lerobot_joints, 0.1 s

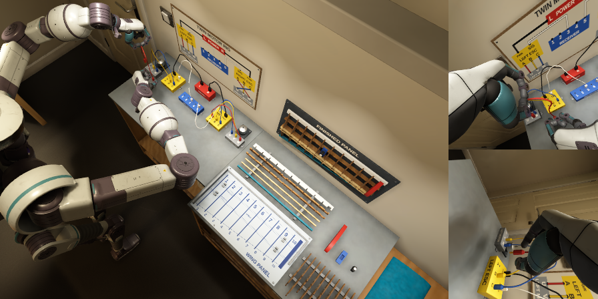R joints 94 25 -88 104 19 -34 6, 751 193 122, 74 16 -65, -1 97 23, 14, tips 22 34 153, 23 82 155, 8 55 92. L joints 105 52 -64 108 61 -87 51, 766 227 331, -1 -1 -100, -100 0 1, 0, tips 29 -50 134, 35 -65 135, 9 -56 79. Torso joints 469. Base. Camera 286 -821 1421, 30 31 -90, 70 -71 -1
{"right_j1.pos": 93.7, "right_j2.pos": 25.4, "right_j3.pos": -88.3, "right_j4.pos": 104.0, "right_j5.pos": 18.9, "right_j6.pos": -33.7, "right_j7.pos": 6.1, "right_grip.pos": 12, "right_thumb_x.pos": 21.9, "right_thumb_y.pos": 33.7, "right_thumb_z.pos": 152.8, "right_index_x.pos": 23.2, "right_index_y.pos": 82.0, "right_index_z.pos": 154.5, "right_middle_x.pos": 8.1, "right_middle_y.pos": 54.6, "right_middle_z.pos": 92.4, "left_j1.pos": 105.1, "left_j2.pos": 52.1, "left_j3.pos": -64.1, "left_j4.pos": 108.0, "left_j5.pos": 61.3, "left_j6.pos": -86.6, "left_j7.pos": 50.8, "left_grip.pos": 0, "left_thumb_x.pos": 28.8, "left_thumb_y.pos": -49.6, "left_thumb_z.pos": 134.2, "left_index_x.pos": 35.4, "left_index_y.pos": -64.6, "left_index_z.pos": 135.2, "left_middle_x.pos": 8.9, "left_middle_y.pos": -55.5, "left_middle_z.pos": 78.6, "t1.pos": 469.4, "forward.pos": 0.0, "left.pos": 0.0, "turn_left.pos": 0.0}

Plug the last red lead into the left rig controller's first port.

{"right_j1.pos": 93.5, "right_j2.pos": 25.1, "right_j3.pos": -88.2, "right_j4.pos": 102.6, "right_j5.pos": 18.9, "right_j6.pos": -32.4, "right_j7.pos": 5.8, "right_grip.pos": 12, "right_thumb_x.pos": 21.7, "right_thumb_y.pos": 33.0, "right_thumb_z.pos": 152.9, "right_index_x.pos": 23.2, "right_index_y.pos": 82.0, "right_index_z.pos": 154.4, "right_middle_x.pos": 8.1, "right_middle_y.pos": 54.8, "right_middle_z.pos": 92.5, "left_j1.pos": 105.1, "left_j2.pos": 52.0, "left_j3.pos": -64.1, "left_j4.pos": 108.0, "left_j5.pos": 61.3, "left_j6.pos": -86.6, "left_j7.pos": 50.9, "left_grip.pos": 0, "left_thumb_x.pos": 26.1, "left_thumb_y.pos": -64.0, "left_thumb_z.pos": 125.6, "left_index_x.pos": 29.8, "left_index_y.pos": -53.9, "left_index_z.pos": 128.0, "left_middle_x.pos": 8.9, "left_middle_y.pos": -55.3, "left_middle_z.pos": 78.9, "t1.pos": 469.6, "forward.pos": 0.0, "left.pos": 0.0, "turn_left.pos": 0.0}
